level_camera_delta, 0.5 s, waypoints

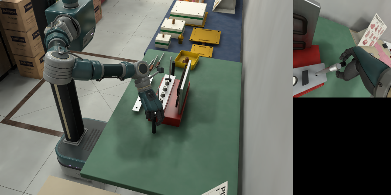R 38 830 842, -1 100 -1, 55 0 -83, 42, tips 15 18 124, 23 74 125, 6 75 125, -10 41 66, -21 40 59. Base. Camera 918, 0 65 76, 100 -1 0

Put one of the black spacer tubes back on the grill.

R500500500500500500486t500506500i500492500m500490500r500500499l500500500 B500500500
